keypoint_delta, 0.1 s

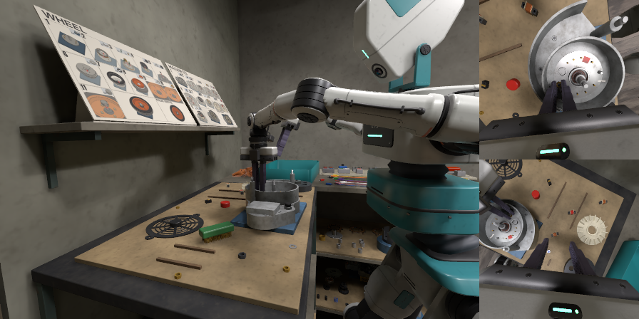R 169 90 1016, -37 93 2, 4 0 100, 54. L 66 215 811, 0 100 -1, 87 0 -49, 12. Base. Camera 1153, 0 11 99, 100 3 0

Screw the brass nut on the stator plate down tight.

R500500500 L499500501484500498519500501 B500500500
